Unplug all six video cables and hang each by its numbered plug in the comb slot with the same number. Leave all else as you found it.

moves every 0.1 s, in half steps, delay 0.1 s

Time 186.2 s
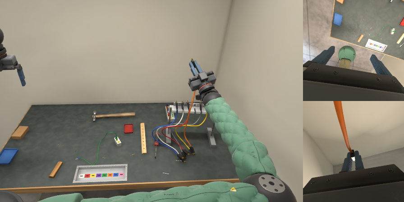C534 R557604485468454583405521475010e568607314 L354620453500600500599500517110e246581387

R566610510489518526500
R543620512491522517500
R525626515490524509500
R511630517487526504500
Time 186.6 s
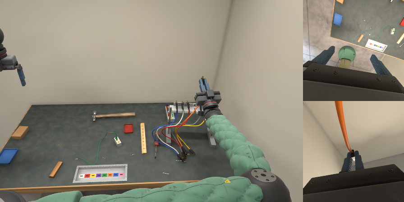C534 R570629488488457589401502487010e567608318 L354620453500600500599500517110e246581387

R501632518487524501500e479510578 Le517504509
R496634517489518499500e475512588
R498634518489514499500e470516598
R497616514492510500500e469522591
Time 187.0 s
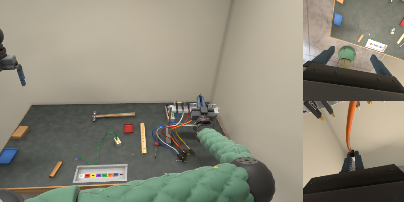C534 R571657492501464593400500501010e565610329 L353620453500600500599500517110e246581387

R498590507e471524578
R497560500e474518564
R496536498e479518546
R497514497e484514536
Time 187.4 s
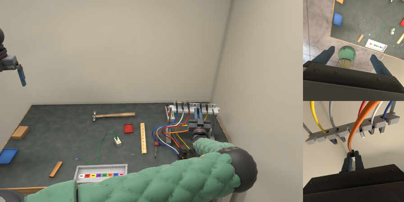C534 R572675494504467594400500504010e560613341 L354620453500600500599500516110e246581387

hold
hold
hold
hold
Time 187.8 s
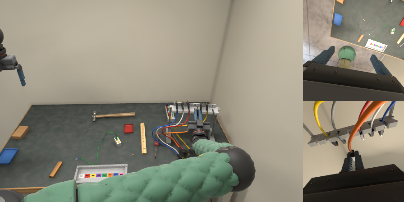C534 R571676494504467594400500504010e560614342 L354620453500600500599500517110e246581386

hold
R497494497
R497494506
R499496520
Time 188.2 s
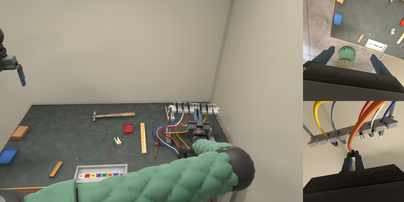C534 R571677494504467594400500504010e560614342 L354620453500600500599500517110e246581387

R500500535
R499502550
R499500550
R500498541
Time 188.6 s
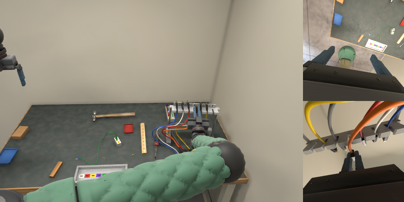C534 R572677503504467594400500504010e556616350 L354620453500600500599500517110e246581387

R501494531
R499492528e468514554
R500496524e466514555
R497498524
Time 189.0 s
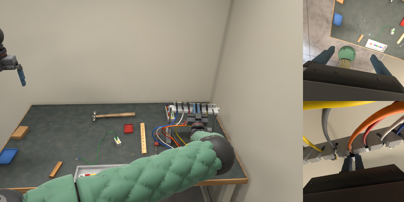C534 R572678511504467594400500504010e552618357 L354620453500600500599500517110e246581386

R498500515500500500513
R497498506
hold
hold
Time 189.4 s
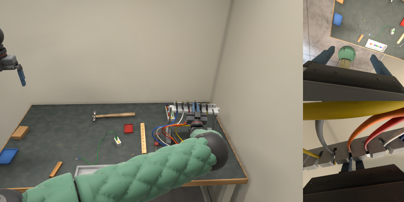C534 R572678514504467594400500504021e550619361 L354620453500600500599500517110e246581387

hold
hold
hold
hold
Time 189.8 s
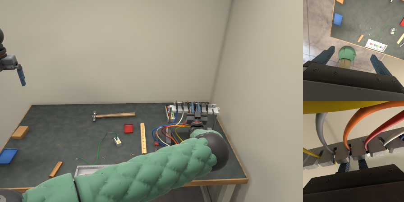C534 R572678514504467594400500504023e550619361 L354620453500600500599500517110e246581386

R498496486
R499494469
R497492446
R495490429497500500500
